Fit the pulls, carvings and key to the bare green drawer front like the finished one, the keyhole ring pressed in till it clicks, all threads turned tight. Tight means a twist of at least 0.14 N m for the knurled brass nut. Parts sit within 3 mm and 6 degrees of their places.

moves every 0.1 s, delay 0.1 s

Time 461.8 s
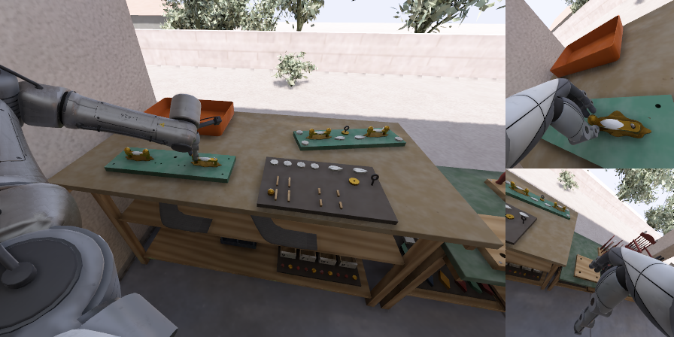C539 R652554270500600500549500587103t509490633i525612635m507613635r489613631e610485166 L445603401500600500547500412024t515470634i526429636m507429635r489457571e386525330 E529539

Lt501496501i500506500m500505500
Li500506500m500505500
Lt501496500i500506500m500505500
Lt501494500i500502500m500505500
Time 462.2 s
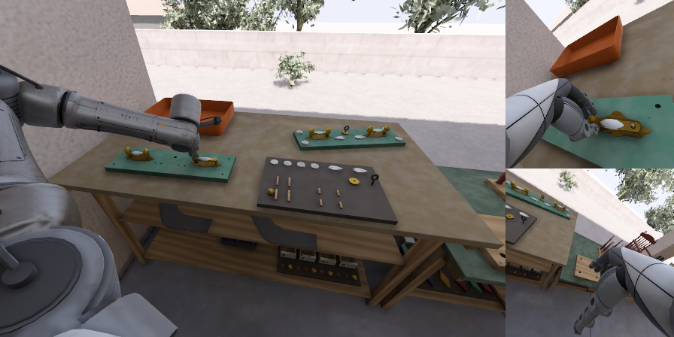C539 R652554270500600500549500587103t509490633i525612635m507613635r489613631e610485166 L445603401500600500547500412015t516466635i526435636m507435636r489457571e386525330 E529539

Lt500499500m500505500
Lt501489496i499508497m500505497r500500499
Lt502479492i498512495m499508495r500500497
Lt502477492i497513496m499509495
Lt502478492r500500497
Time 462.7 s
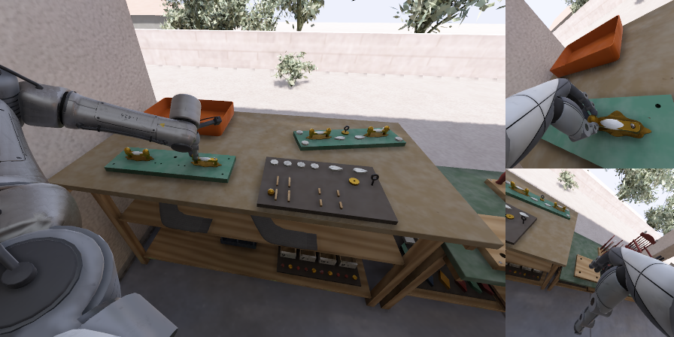C539 R652554270500600500549500587103t509490633i525612635m507613635r489613631e610485166 L445603401500600500547500412011t516464634i526437635m506437635r489457569e386525330 E529539

Lt502477492i497512496m500510496r500500497
Lt502475490i497514494m500511495r500500497
Lt503472489i497516494m500513494r500500497
Lt503470487i497516493m499513493r500499497
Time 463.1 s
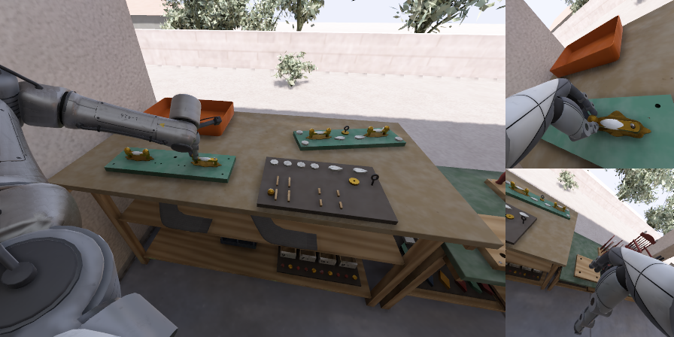C539 R652554270500600500549500587103t509490633i525612635m507613635r489613631e610485166 L445603401500600500547500412011t516464634i526437636m507437635r489457565e386525330 E529539

L500499499500502500500t503470487r500499497
L500499499500512500500t503470487
L499499499500523500500t503471488i497515494r500499498
L499499499500528500500t502471488
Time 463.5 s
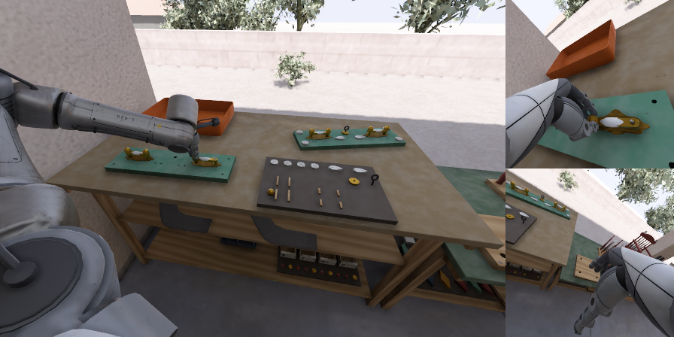C539 R652554270500600500549500587103t509490633i525612635m507613635r489613631e610485166 L445603401499600500531500405009t516463634i526437635m505437634r489455562e383525327 E529539

L499499500500529500500t502471488r500499499
L500499500500530499500t502472488i496516494r500498499
L500498500501529499500t502471488m501511495
L500498500501519499500t502471488i496518493
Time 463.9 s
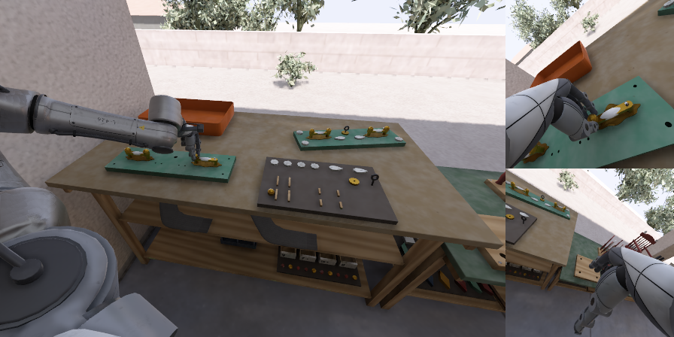C539 R652554270500600500549500587103t509490633i525612635m507613635r489613631e610485167 L445603401499600500489500401010t516463634i526435636m505439634r489453560e378524320 E529539

Lt502471487m501509495
Lt502471488i496520492m500508496
Lt502471488m500507496
Lt502471488
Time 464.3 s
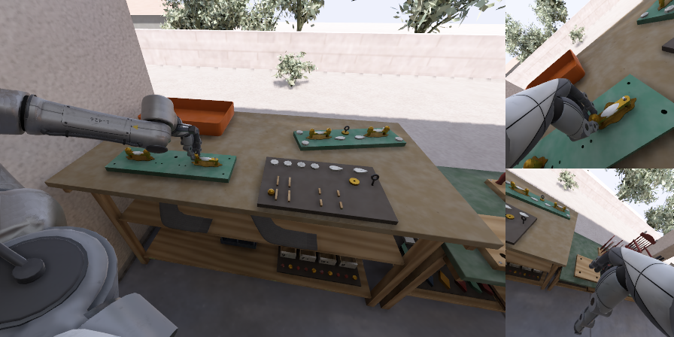C539 R652554270500600500549500587103t509490633i525612635m507613635r489613631e610485166 L445603401500600500483500402009t516463634i525435636m506440634r489453560e377524319 E529539

Lt502471488
Lt501478491i498515494m500505497
Lt500492498i499505498m500502499
Lt500501500i499500500m500499500
Li499500500
Lt500501500i499500500m500499500
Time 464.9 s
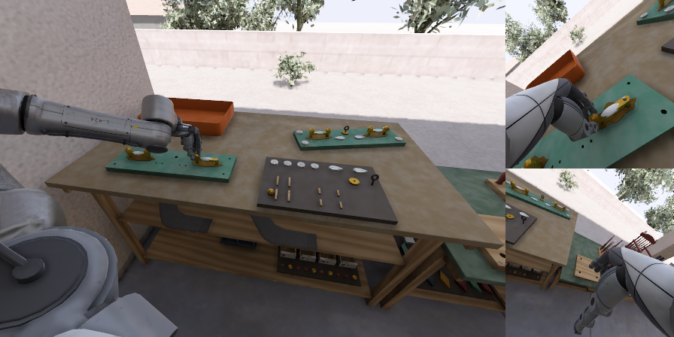C539 R652554270500600500549500587103t509490633i525612635m507613635r489613631e610485166 L445603401500600500483500401013t516465634i525433637m506439634r489453560e377524319 E529539

Li500500499m500499500
Lt500502500i500498500m500497500
Lt499506499i500494499m500492500r500502503
Lt499505500i500495500m501490501r500503507
L500499499t500502500i500498499m501493501r500503507
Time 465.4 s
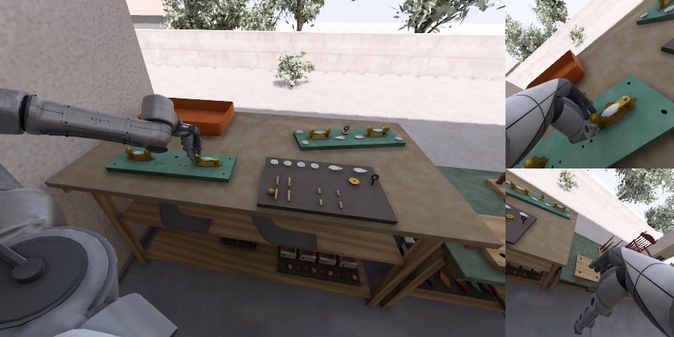C539 R652554270500600500549500587103t509490633i525612635m507613635r489613631e610485166 L445603401500600500483500402024t515470634i525428636m506431634r489455564e377524319 E529539

Li500501500m500498501r500501506
Lr500500504
L500499499500499500500i500501500m500501500r500500503
L500499499500495500500
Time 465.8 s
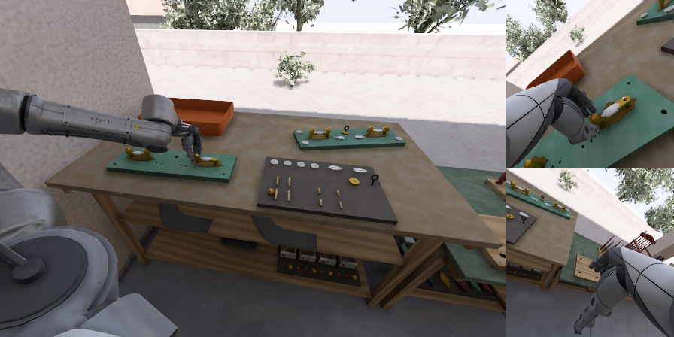C539 R652554270500600500549500587103t509490633i525612635m507613635r489613631e610485166 L445603401500600500483500401025t515469634i525429636m507429635r489456570e377524319 E529539

L500498499500490500500
L500498499500482500500
L501499499500475500500
L501499499500471500500e516500519
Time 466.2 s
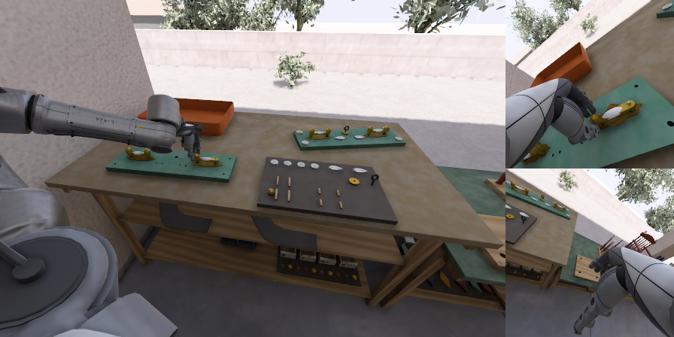C539 R652554270500600500549500587103t509490633i525612635m507613635r489613631e610485166 L445602401500600500508500400024t515469634i525429635m507429635r489456571e379525322 E529539

L500499500500471501500
L501498499500477501500
L501500498500484501500
L500500499500490500500
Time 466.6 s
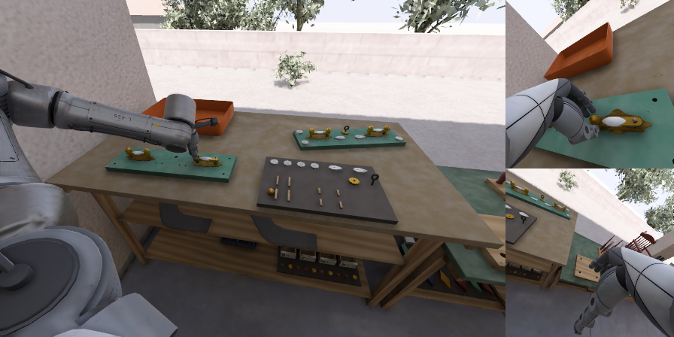C539 R652554270500600500549500587103t509490633i525612635m507613635r489613631e610485166 L445602401500600500541500409024t515469634i525429635m507429635r489456571e385525329 E529539

L500499499500493500500
L500499499
hold
hold
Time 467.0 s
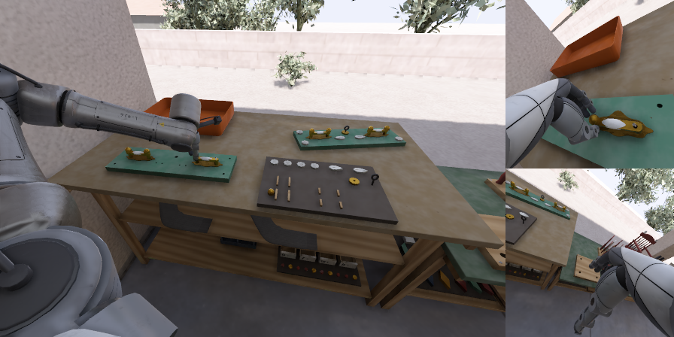C539 R652554270500600500549500587103t509490633i525612635m507613635r489613631e610485166 L445602401500600500547500412024t515469634i525429635m507429635r489456571e386525330 E529539

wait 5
L502499499
L503499500
hold
hold
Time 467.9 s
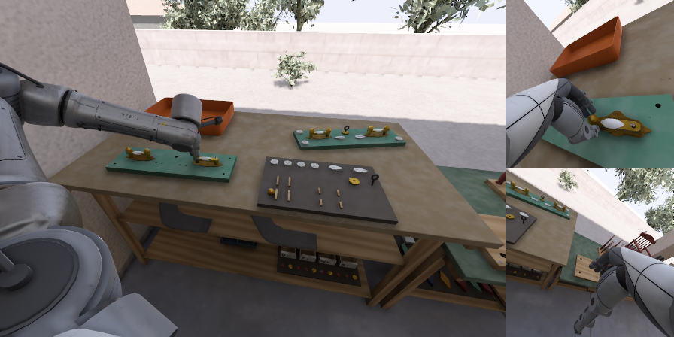C539 R652554270500600500549500587103t509490633i525612635m507613635r489613631e610485166 L446603401500600500547500412024t515469634i525429635m507429635r489456571e387525331 E529539

L500499499
hold
Li500502500m500502500
Lt501496500i500505500m500505500
Li500505500m500505500
Li500505500m500505500
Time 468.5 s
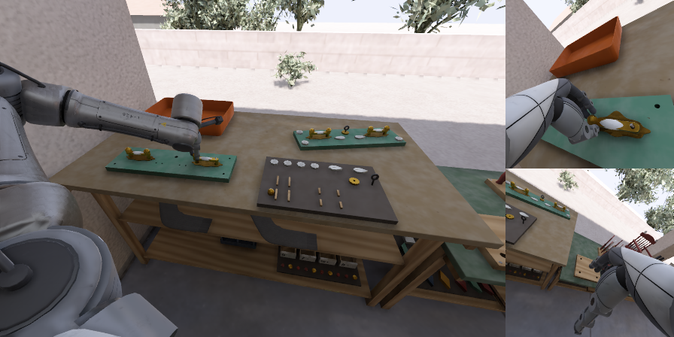C539 R652554270500600500549500587103t509490633i525612635m507613635r489613631e610485166 L446603401500600500547500412017t516467634i525433636m507433635r489456571e387525331 E529539

Lt500497501i500505500m500505500
Lt500501501i500501500m500501500
Lt501490497i499505498m500505497r500500499
Lt502478491i498510495m499510494r500500497
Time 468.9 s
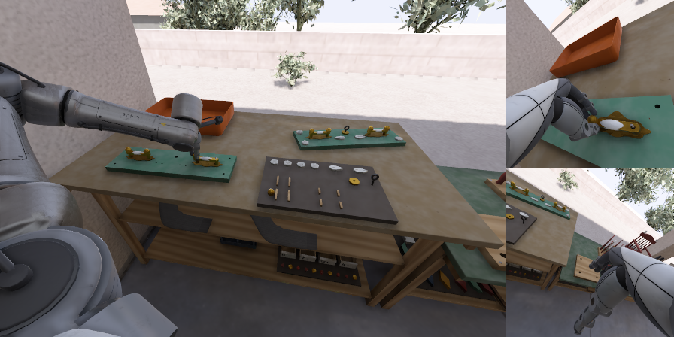C539 R652554270500600500549500587103t509490633i525612635m507613635r489613631e610485166 L446602401500600500547500412014t516466635i525435636m507435636r489456571e387525331 E529539

Lt503470487i498515494m499514493
Lt503472488r500500497
Lt503472488m499514494r500500497
Lt503472489r500500497
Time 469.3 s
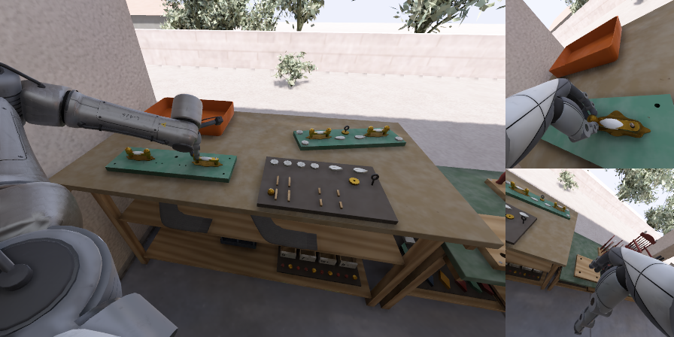C539 R652554270500600500549500587103t509490633i525612635m507613635r489613631e610485166 L446603401500600500547500412011t516463633i526437635m506436635r489456567e387525331 E529539

Lt503472488r500500497
Lt503472488r500499497
L500498499500501500500t503472488r500499497
L500498499500512500500t503472488
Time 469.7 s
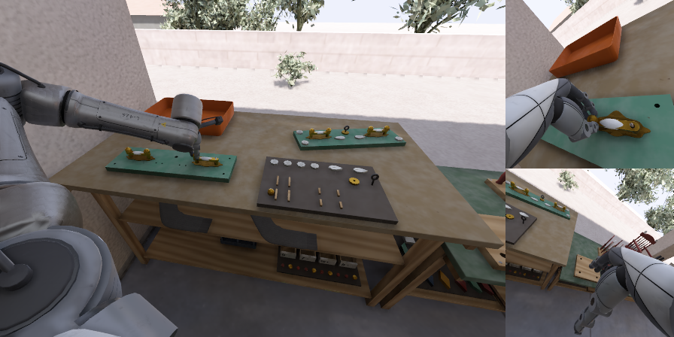C539 R652554270500600500549500587103t509490633i525612635m507613635r489613631e610485166 L446603401500600500546500411010t516463633i526438635m506437635r489455563e386525330 E529539

L500498499500523500500t503472488r500499498
L499498499501528500500t502472488
L499498500501530500500t502473488r500499499
L500498500500530499500t502473489r500499499
